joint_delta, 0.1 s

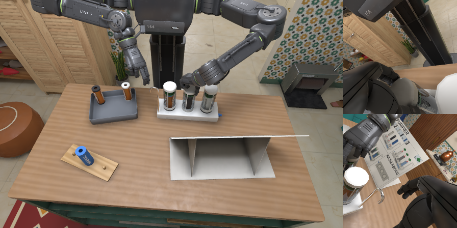R joints 112 45 -104 128 73 -58 56, 447 -61 248, 0 0 -100, 82 57 0, 70, tips 13 -2 105, 20 80 106, 6 80 106, -8 34 55, -18 33 50. L joints 101 43 -112 98 134 -75 -96, 426 137 162, 0 0 -100, 75 66 0, 48, tips 21 -10 105, 18 -71 105, 3 -69 105, -8 -36 47, -18 -35 43. Torso joints 738. Base. Camera 1012 85 775, -59 -3 -80, -6 100 2

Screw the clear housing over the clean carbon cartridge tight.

R500500500501500500501502t500498500i500502500m500502500r500500500l500500500 L500498500501500494495485t491461488i500519497m502517495r500500500l500500500 B500500500
